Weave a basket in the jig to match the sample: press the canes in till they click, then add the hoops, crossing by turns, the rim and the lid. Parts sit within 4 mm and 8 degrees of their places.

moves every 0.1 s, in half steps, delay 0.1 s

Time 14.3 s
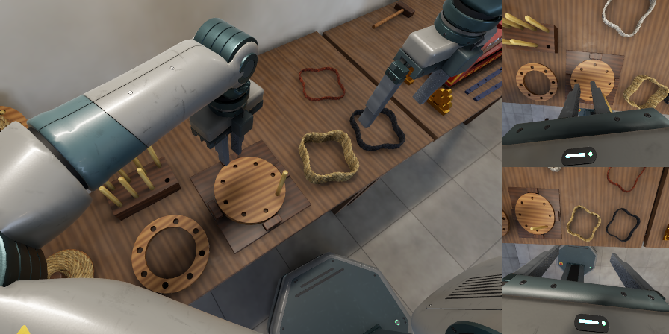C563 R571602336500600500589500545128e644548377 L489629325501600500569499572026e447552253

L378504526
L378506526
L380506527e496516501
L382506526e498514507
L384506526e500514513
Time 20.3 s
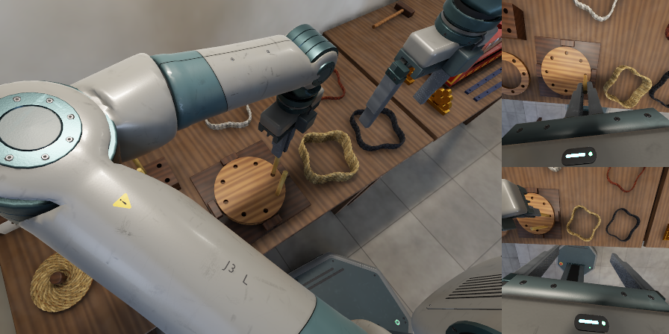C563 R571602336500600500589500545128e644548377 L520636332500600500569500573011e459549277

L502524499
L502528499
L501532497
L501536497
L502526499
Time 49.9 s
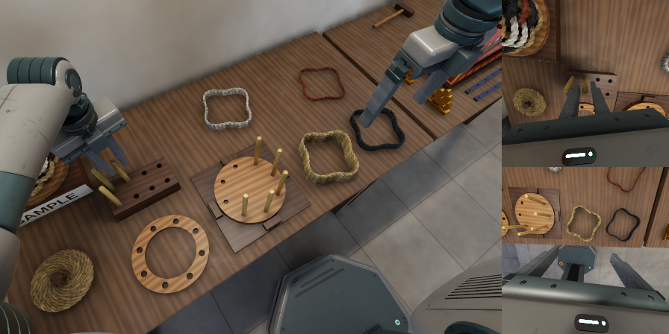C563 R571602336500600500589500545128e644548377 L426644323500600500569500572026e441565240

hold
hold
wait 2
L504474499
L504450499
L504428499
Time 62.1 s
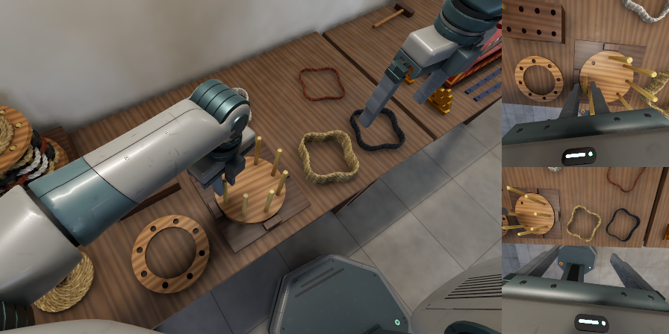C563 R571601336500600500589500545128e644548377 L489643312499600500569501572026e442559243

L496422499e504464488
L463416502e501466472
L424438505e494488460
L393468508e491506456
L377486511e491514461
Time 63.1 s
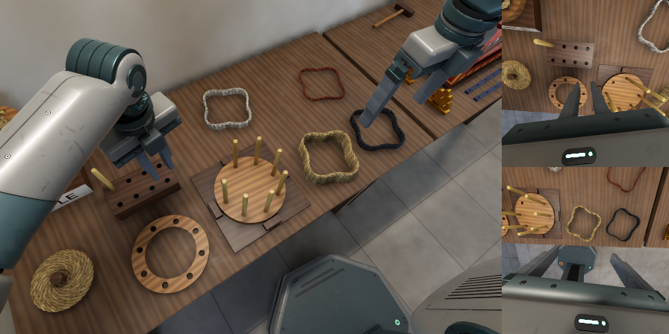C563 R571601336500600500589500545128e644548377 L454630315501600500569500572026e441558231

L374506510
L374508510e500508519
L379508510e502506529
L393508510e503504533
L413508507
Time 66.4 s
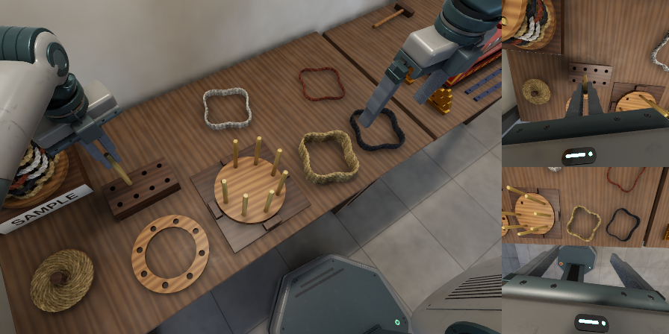C563 R571602336500600500589500545128e644548377 L432629320499600500569501572011e441559235

L629506512e508484529
L629506512
L629510512
L627510513
L627514513
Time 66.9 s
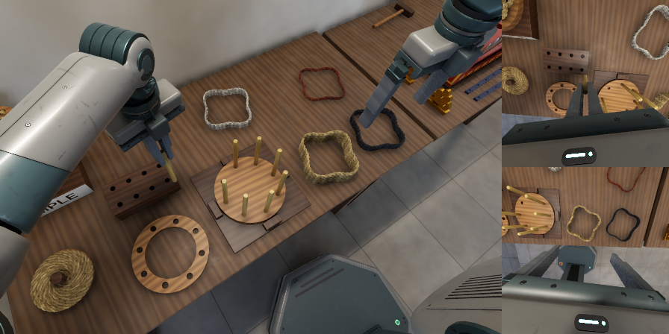C563 R571602336500600500589500545128e644548377 L459631323499600500569501572011e442556240

L623514512e517492560
L608514511e518488557
L587510508
L554506504
L528502501
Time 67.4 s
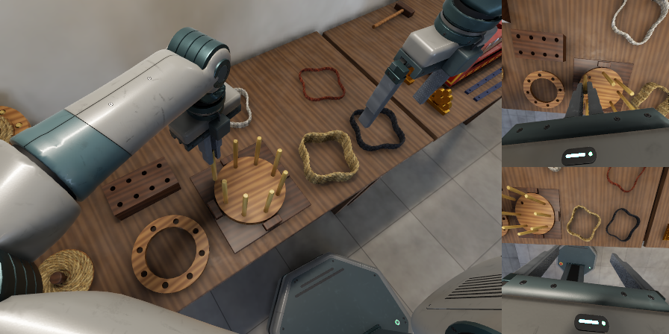C563 R571601336500600500589500545128e644548377 L483634326499600500569501572011e445554251

hold
hold
hold
L501508497
L499516498
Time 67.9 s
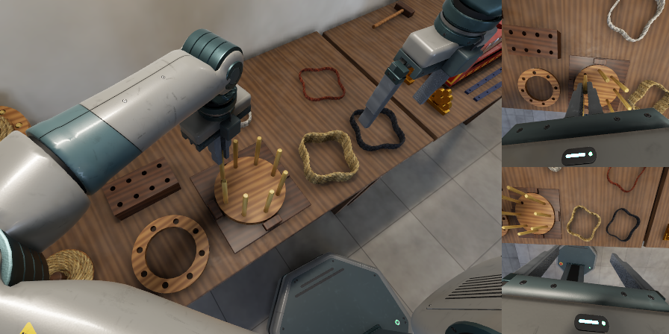C563 R571602336500600500589500545128e644548377 L486634326500600500569500572011e446554252

L499524498
L500524500
L502524499
L504526499
L504532499
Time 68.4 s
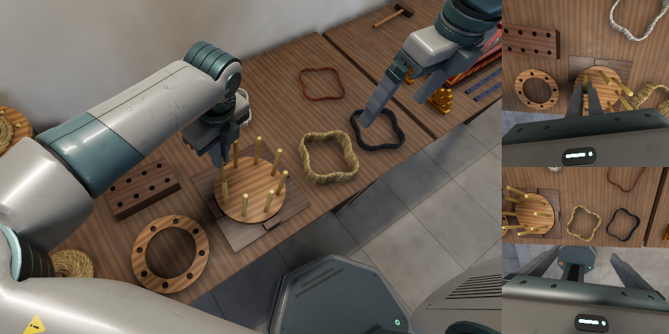C563 R571602336500600500589500545128e644548377 L486640326500600500569500572011e445556253

L502536499
L502526499
hold
hold
hold
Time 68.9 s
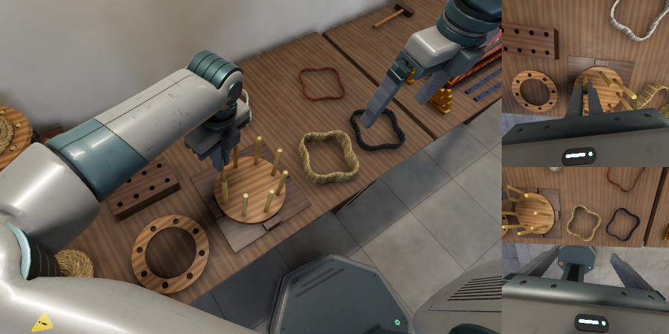C563 R571601336500600500589500545128e644548377 L486643326499600500569500572011e445558254

hold
L501506497
R503504501500502500473 L501498497500500500515
R506532513500508500500
R510566522500516500460 L503490497
R515596531500522500474 L504454499e506472498
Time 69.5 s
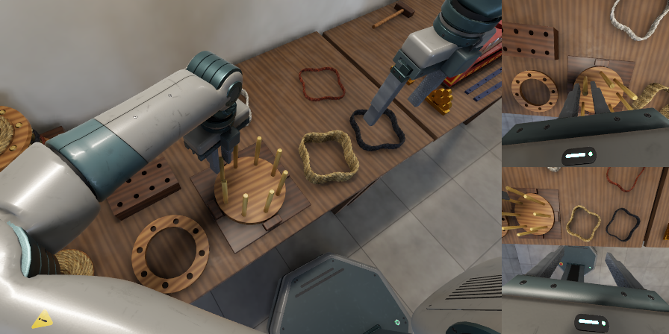C563 R571603337500600500590500543101e644549377 L486643326500600500569500572026e445559254

R519610536500524500472 L500418494500500500524
R519614538501526502500 L478412474500506500500
R519616538501526502474e534574512 L454436446500514500500
R516616539501526502500 L431482424500520500500
R514614540502526499500 L422518415500522500500
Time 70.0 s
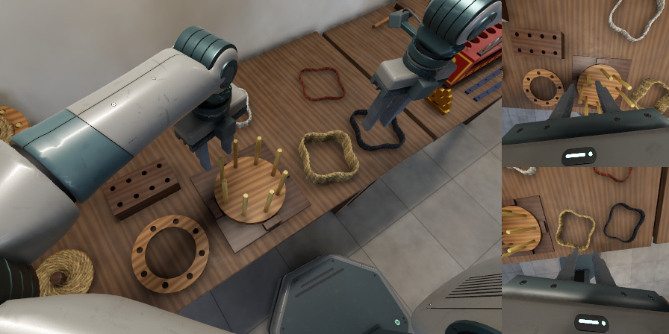C563 R574626345500600499596500527022e651564381 L483631323500600500571500570050e445553247

R514614540502526499500 L420546416498522501500
R515612537502526499500 L423558419498522501500
R516598533501522502500 L426564422498520501500
R515578524501518502500 L429566423500520500500e491546414
R509544514 L431568422501520502500e496540417
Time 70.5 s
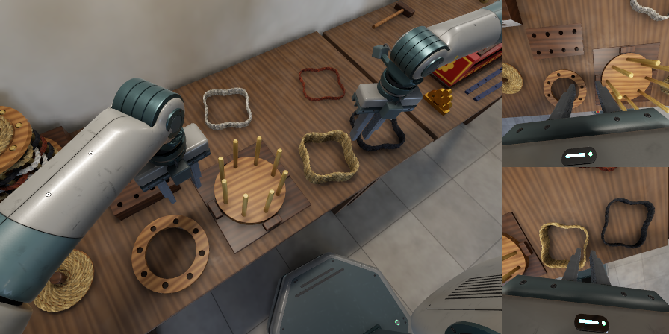C563 R577650353501600500600499508022e656580382 L466639305500600500582500557050e439563225

R506520506 L431570422501520502500
L431570422501520502500
L429570425498520501500
R500498500500500500500 L429568423498520501500
L429564425498520501500
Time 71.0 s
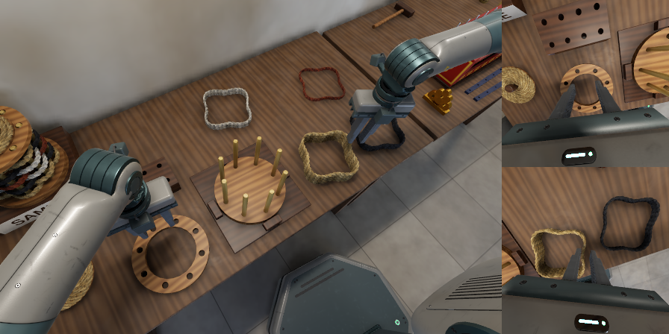C563 R578656355500600500600500504022e659584381 L451655289500600500590500544050e439572205

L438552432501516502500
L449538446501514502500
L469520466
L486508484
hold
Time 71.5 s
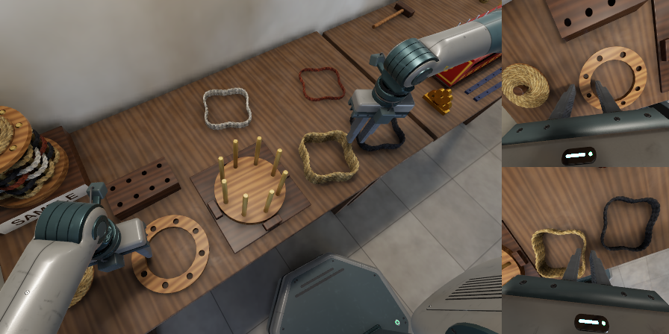C563 R578656355500600500600500504022e658583381 L438666276500600500594500533050e442577193

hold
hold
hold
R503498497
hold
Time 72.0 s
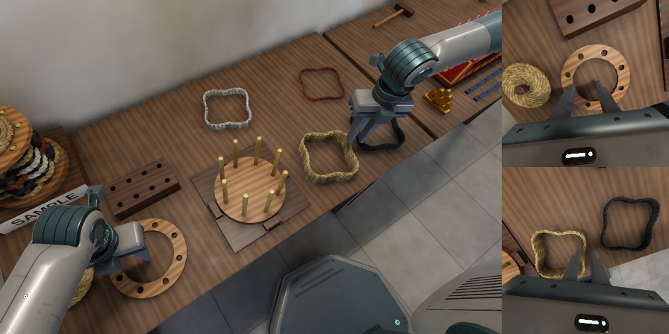C563 R578656355500600500600500504022e658583381 L437666275500600500594500533050e442577192

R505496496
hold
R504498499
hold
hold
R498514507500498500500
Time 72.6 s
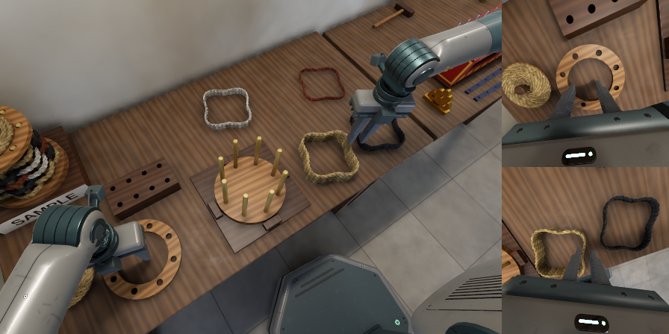C563 R578656355500600500600500504022e659583381 L437666275500600500594500533050e442577193

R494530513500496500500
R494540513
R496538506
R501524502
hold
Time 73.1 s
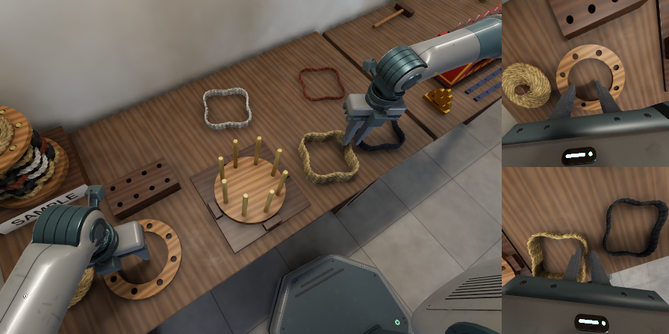C563 R576662357500600500600500505022e658587381 L437666275500600500594500533050e442577193

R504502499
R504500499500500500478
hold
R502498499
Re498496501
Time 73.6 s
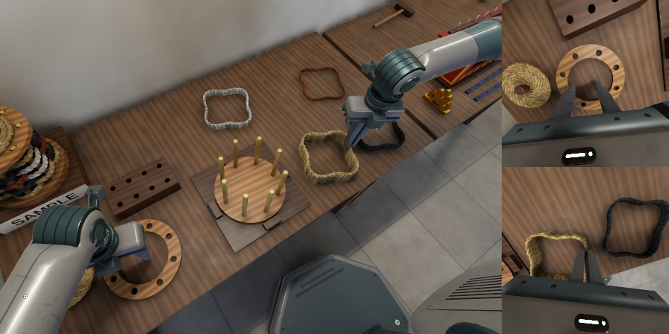C563 R577663357500600500600500505006e658588381 L437666275500600500594500533050e442577192

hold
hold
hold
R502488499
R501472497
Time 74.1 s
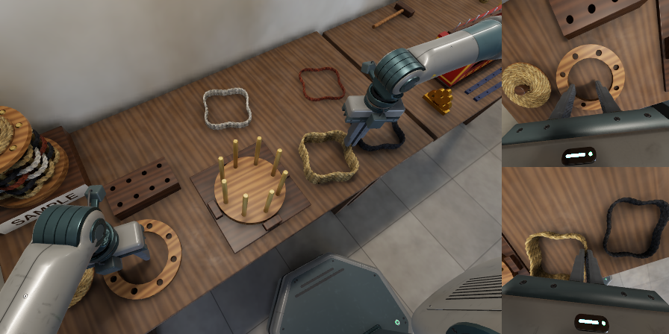C563 R577663357500600500600500505006e658587381 L437666275500600500594500533050e442577193

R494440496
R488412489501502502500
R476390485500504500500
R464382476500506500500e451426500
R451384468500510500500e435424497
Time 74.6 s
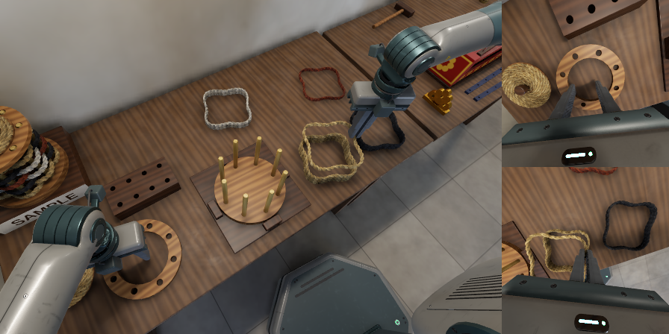C563 R574648355500600500600500504006e656580382 L437666275500600500594500533050e442577193

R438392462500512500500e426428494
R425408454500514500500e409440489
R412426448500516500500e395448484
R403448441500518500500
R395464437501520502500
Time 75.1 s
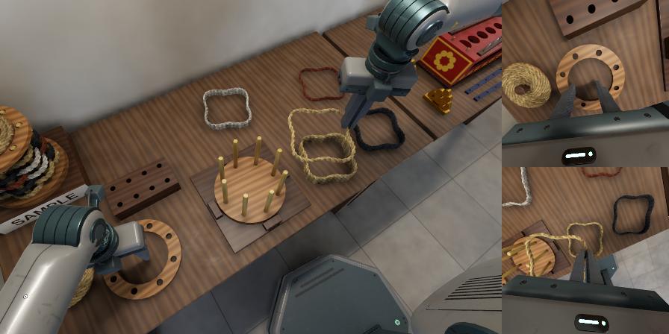C563 R558627346501600500600499494006e639565380 L437666275500600500594500533050e442578192

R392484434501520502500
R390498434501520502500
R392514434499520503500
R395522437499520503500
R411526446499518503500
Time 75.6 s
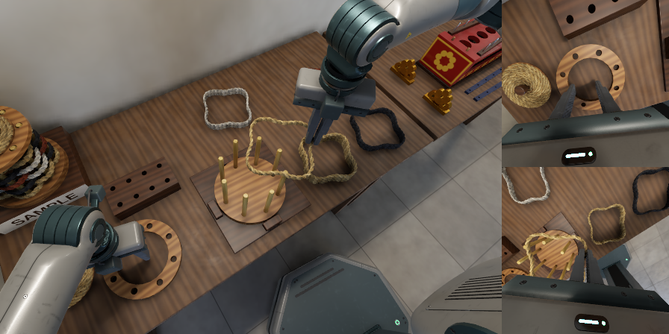C563 R535626332501600500598499479006e612561372 L437666275500600500594500533050e442577193

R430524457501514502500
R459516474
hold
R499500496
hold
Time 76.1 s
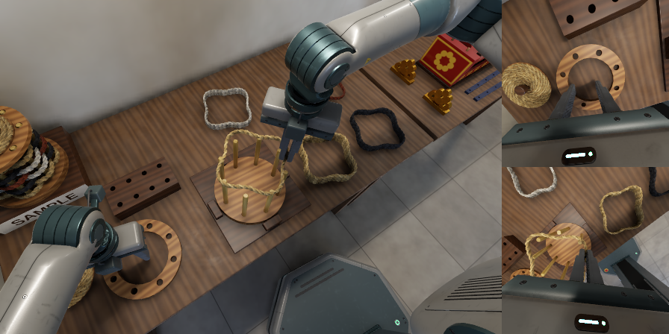C563 R523630325500600500596500472006e598564365 L437666275500600500594500533050e442577193

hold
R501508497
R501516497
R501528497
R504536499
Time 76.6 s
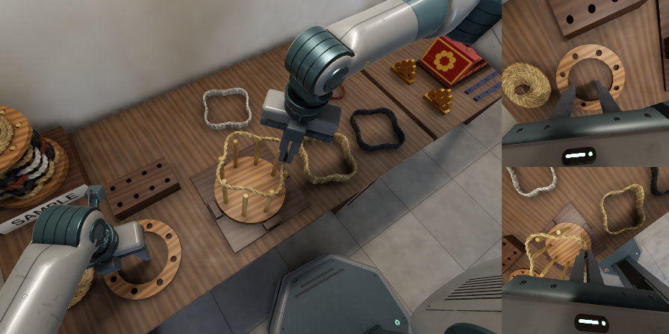C563 R523632325500600500596500472006e598565365 L437666275500600500594500533050e442577193

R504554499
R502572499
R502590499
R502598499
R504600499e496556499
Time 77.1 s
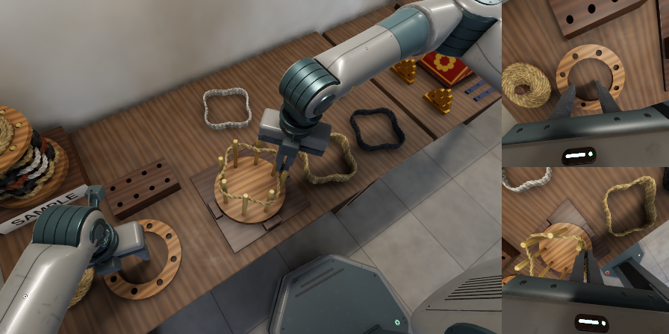C563 R523646325500600500596499472006e597572366 L437666275500600500594500533050e442577193

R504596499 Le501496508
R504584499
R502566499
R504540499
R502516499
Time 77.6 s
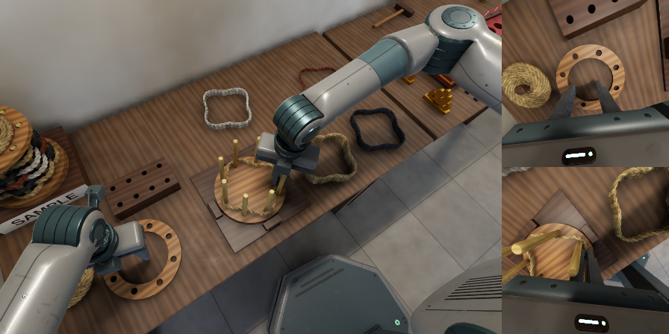C563 R523665325500600500596500472006e596583366 L437666275500600500594500533050e442577193

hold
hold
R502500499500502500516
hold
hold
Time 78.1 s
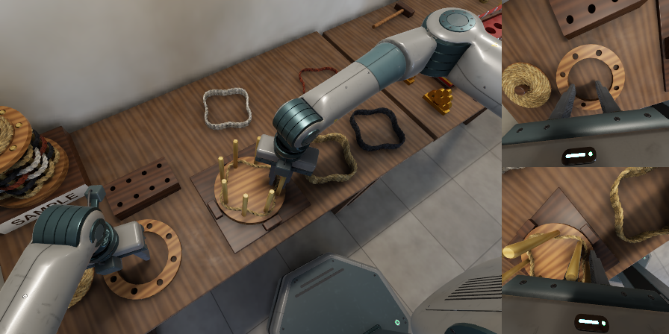C563 R523666325500600500596500471022e596585366 L437666275500600500594500533050e442577193

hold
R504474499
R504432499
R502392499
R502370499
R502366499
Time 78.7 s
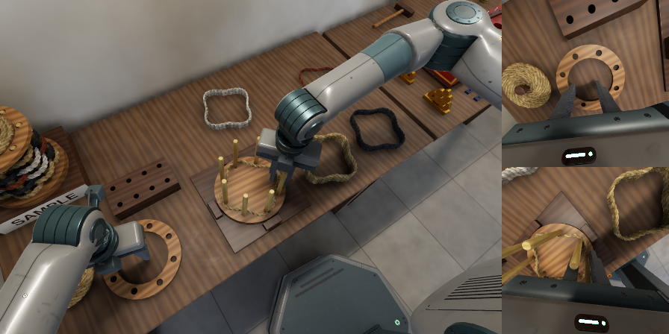C563 R523658325500600500596500471022e597579366 L437666275500600500594500533050e442577193

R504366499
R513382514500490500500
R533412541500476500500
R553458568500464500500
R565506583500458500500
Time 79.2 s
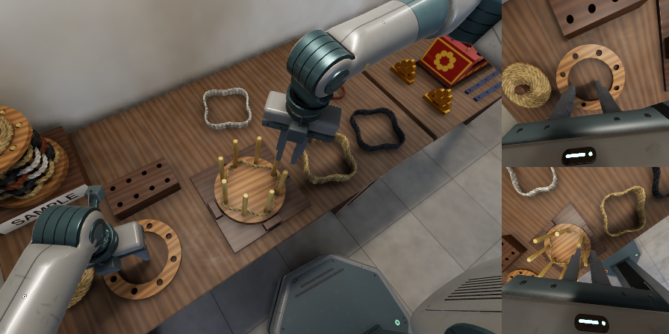C563 R524631327500600500597500476022e600564367 L437666275500600500594500533050e442577193

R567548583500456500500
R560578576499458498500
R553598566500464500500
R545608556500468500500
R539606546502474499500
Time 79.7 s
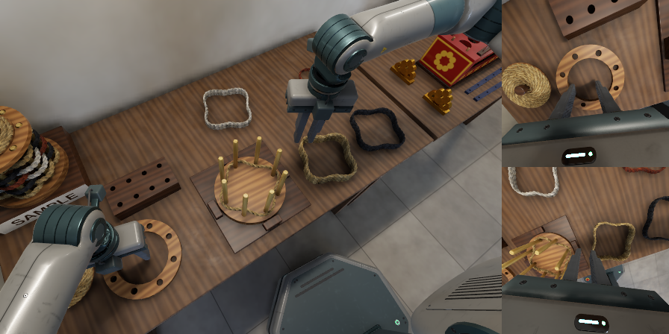C563 R537641344500600499600500506022e616572375 L437666275500600500594500533050e442577193

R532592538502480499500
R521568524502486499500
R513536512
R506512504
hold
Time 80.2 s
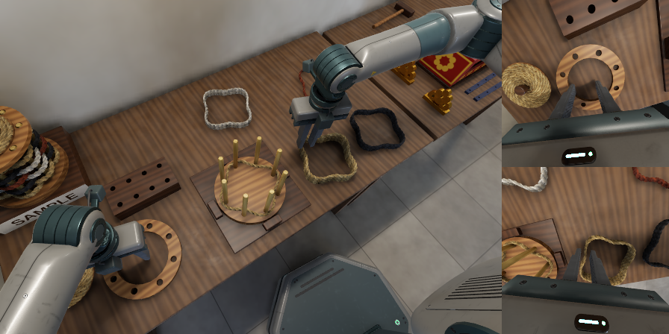C563 R543659352500600500598500521022e623583377 L437666275500600500594500533050e442577193

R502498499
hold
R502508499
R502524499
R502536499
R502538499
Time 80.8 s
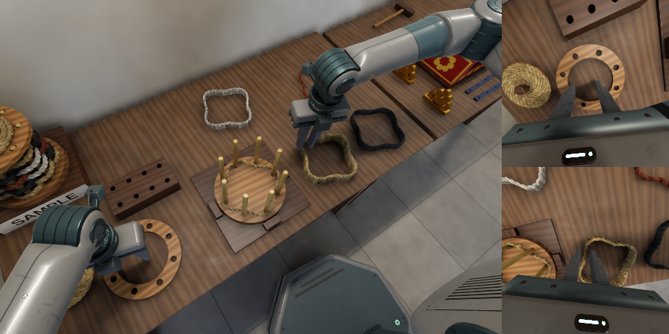C563 R543662352500600500598500521022e623584377 L437666275500600500594500533050e442577193

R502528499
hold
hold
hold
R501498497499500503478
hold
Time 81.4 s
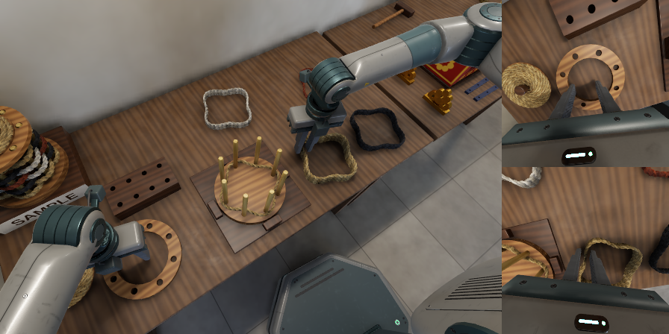C563 R542666352500600500598500521022e623588377 L437666275500600500594500533050e442577193

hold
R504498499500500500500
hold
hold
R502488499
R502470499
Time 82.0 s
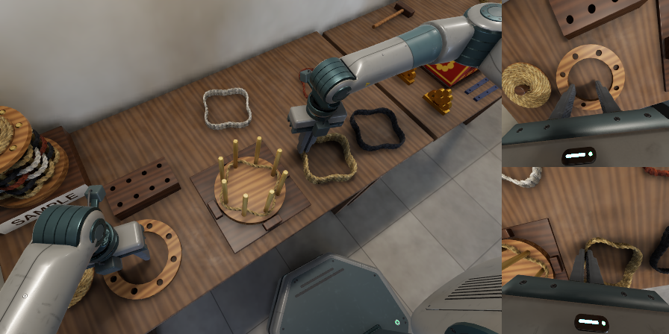C563 R542666352500600500598500521006e623588377 L437666275500600500594500533050e442577193

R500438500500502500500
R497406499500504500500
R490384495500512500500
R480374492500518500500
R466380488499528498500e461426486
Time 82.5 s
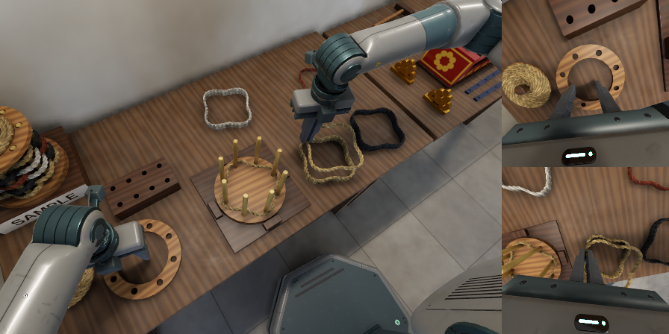C563 R541650352499600500599501517006e623580377 L437666275500600500594500533050e442577193

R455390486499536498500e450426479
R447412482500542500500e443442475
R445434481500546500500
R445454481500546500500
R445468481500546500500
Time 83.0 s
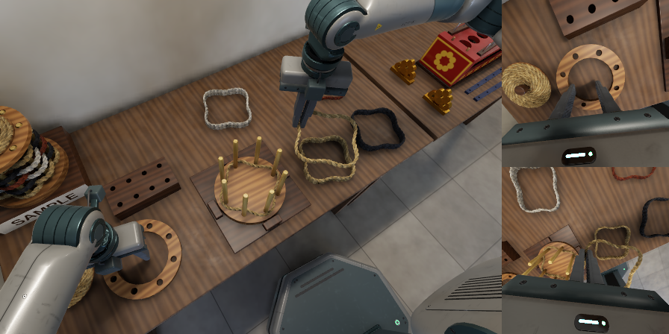C563 R531630349500600500599500489006e614566374 L437666275500600500594500533050e442577193

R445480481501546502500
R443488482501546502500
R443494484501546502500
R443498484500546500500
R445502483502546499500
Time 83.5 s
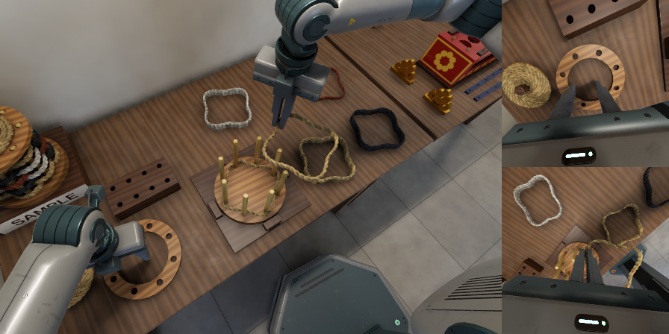C563 R518627345500600499590499456006e602563367 L437666275500600500594500533050e442577193

R445504481503546501500
R445508481501546502500
R445510481501544502500
R452510485501540502500
R462508488501532502500
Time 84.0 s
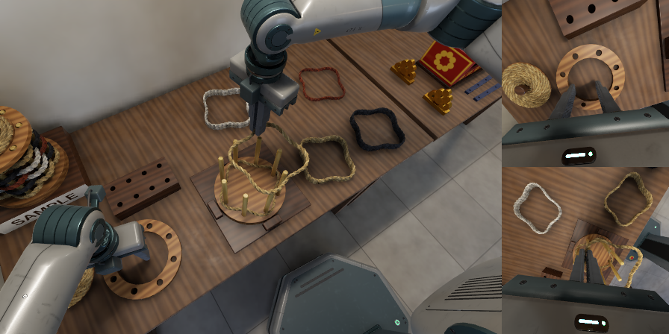C563 R506629341501600499570499428006e590563360 L437666275500600500594500533050e442577193

R476504491501520502500
hold
hold
hold
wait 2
R506506500500502500500
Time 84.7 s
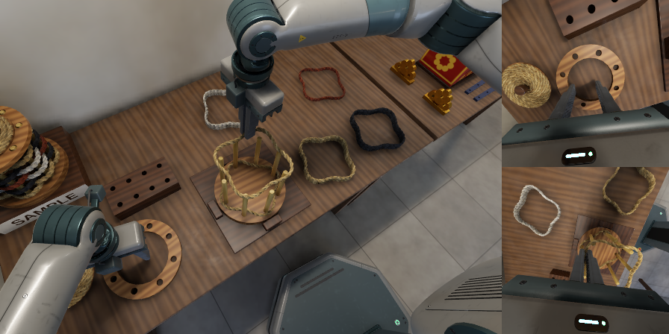C563 R501630340500600500561500421006e585563356 L437666275500600500594500533050e442577193

R508516499500504500500
R508528499
R506538498
R504562499
R502588499
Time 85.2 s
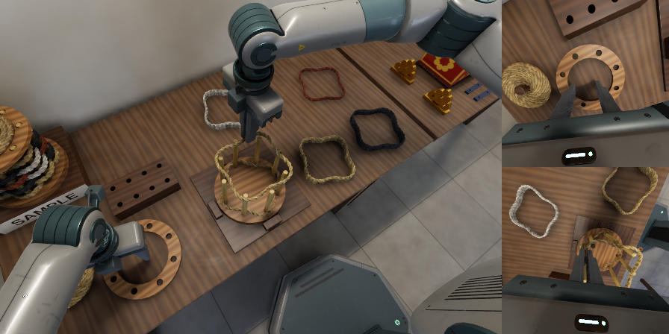C563 R502635340500600500559500420006e586566357 L437666275500600500594500533050e442577193

R502610499
R502616499
R504606499
R504586499
R504552499
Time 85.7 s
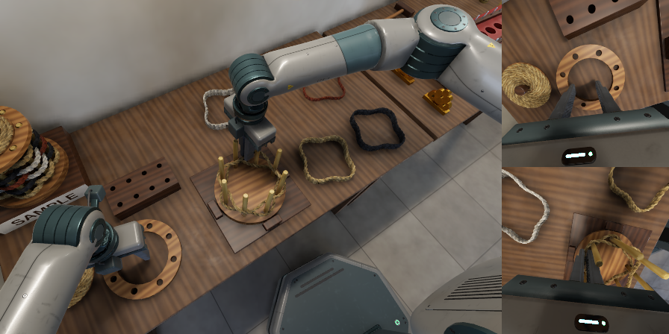C563 R502658340500600500559500420006e585579357 L437666275500600500594500533050e442577193

hold
hold
hold
R502500499500500500516
hold
hold
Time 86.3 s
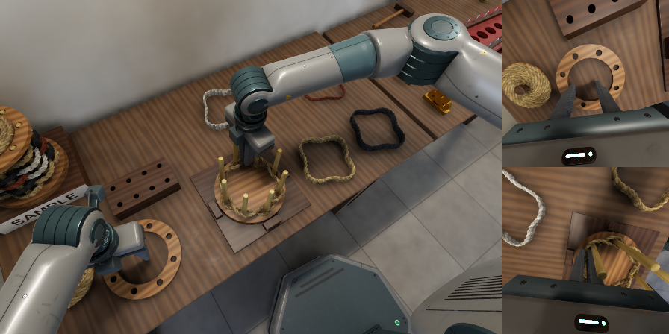C563 R502663340500600500559500420010e585583357 L437666275500600500594500533050e442577193

hold
R503476497
R503438497
R502402499
R503382501
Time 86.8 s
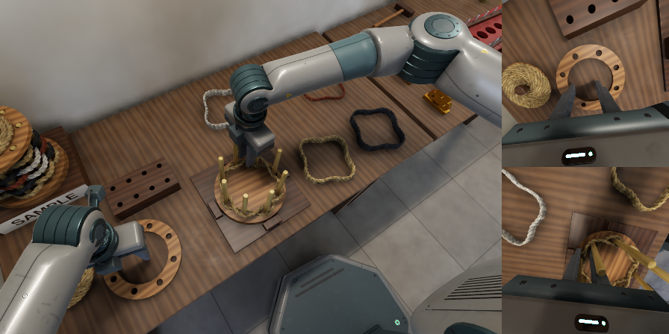C563 R502660340500600500559500420022e585581357 L437666275500600500594500533050e442577193

R504378499
R504376499
R524396509500504500500
R558428526500510500500
R594470546500516500500
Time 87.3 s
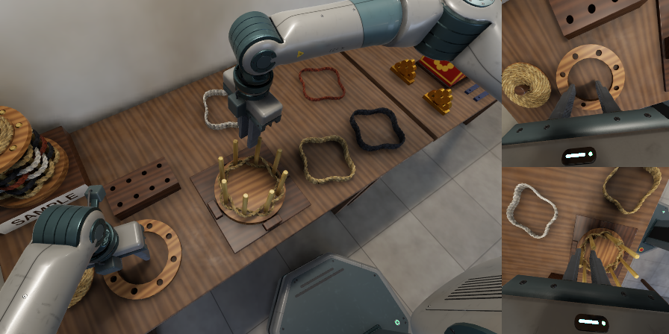C563 R502635340500600500559500419022e586566358 L437666275500600500594500533050e442577193

R615500557500520500500
R623520561499522498500
R622530559499522498500
R620536558497522499500
R620538558499520498500e615516545
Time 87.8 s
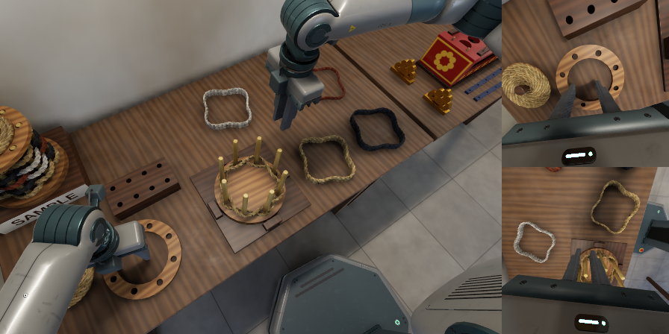C563 R524634352500600500547501412022e608565371 L437666275500600500594500533050e442577193

R620540560499520498500
R620540558500520500500
R620542558500522500500
R618544559500522500500
R618546559499522498500
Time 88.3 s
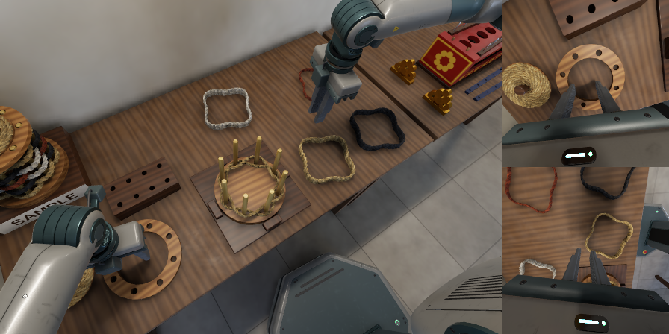C563 R549643365499600500533500406022e634569380 L437666275500600500594500533050e442577193

R617546557499520498500
R617546557499520498500
R617546557500520500500e611522497
R618546559500522500500
R617546557500522500500
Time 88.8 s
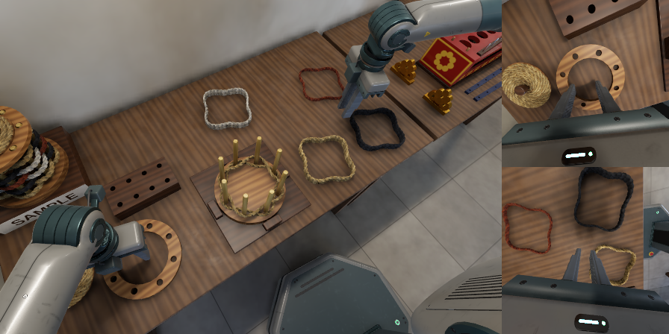C563 R574653377500600500518500402022e659575381 L437666275500600500594500533050e442577192

R609544553500520500500
R594538546500516500500
R569526533502512499500
R540514518
hold
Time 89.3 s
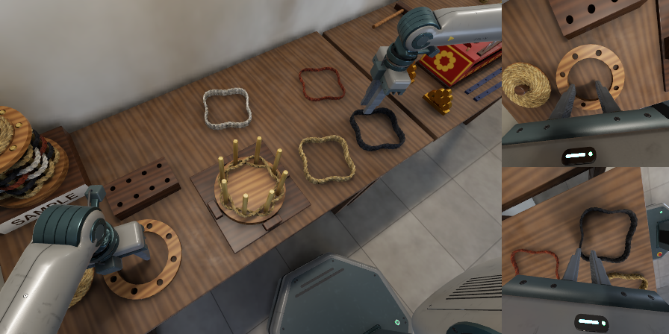C563 R595662388499600500504500400022e679580378 L437666275500600500594500533050e442577193

hold
hold
hold
R496514508500496500500
R490528514500494500500
